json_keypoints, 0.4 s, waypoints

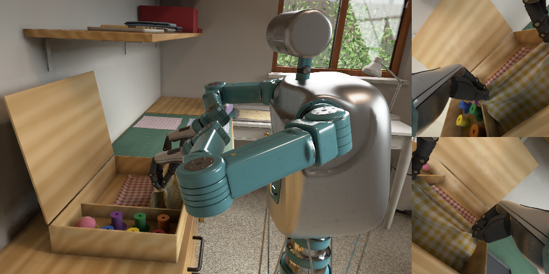R 487 -92 103, 26 0 -97, 97 0 26, 0, tips 15 38 125, 24 49 125, 5 49 125. L 486 98 103, 25 1 -97, -97 -1 -25, 0, tips 16 -41 126, 24 -46 124, 8 -50 126. Base. Camera 315 900 532, 5 -94 -32, -100 -7 4
{"right": {"points": [455.4, -91.8, 219.1, 476.9, -92.2, 100.6, 496.2, -92.2, 105.7], "thumb": [15.2, 38.5, 124.9], "index": [23.9, 49.4, 125.5], "middle": [4.9, 48.5, 124.6]}, "left": {"points": [455.6, 97.1, 218.9, 476.3, 97.7, 100.3, 495.7, 97.9, 105.4], "thumb": [15.9, -40.6, 126.1], "index": [23.7, -46.0, 124.3], "middle": [7.9, -50.0, 126.0]}, "base": [0.0, 0.0, 0.000]}

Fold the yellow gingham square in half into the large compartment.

{"right": {"points": [492.4, -91.0, 193.6, 514.1, -91.3, 75.1, 533.4, -91.2, 80.3], "thumb": [16.9, 58.0, 117.7], "index": [20.7, 39.1, 121.9], "middle": [5.6, 43.0, 121.8]}, "left": {"points": [492.9, 98.7, 193.5, 513.9, 99.1, 74.9, 533.3, 99.2, 80.1], "thumb": [16.6, -63.1, 117.6], "index": [21.0, -39.3, 121.7], "middle": [5.4, -39.8, 120.7]}}
